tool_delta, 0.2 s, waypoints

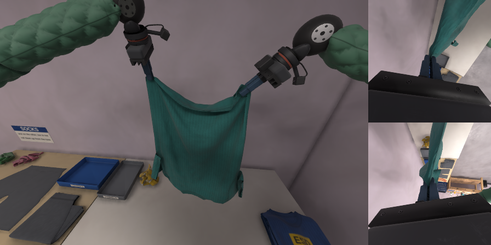R 212 95 443, -61 74 29, -7 31 -95, 3. L -135 48 514, 5 88 48, -10 48 -87, 4. Base. Head 6 26. Camera 928, 0 44 90, 100 0 0

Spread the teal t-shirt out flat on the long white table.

R520490494504499499498 L476528525501500500496 B500500500 E499504
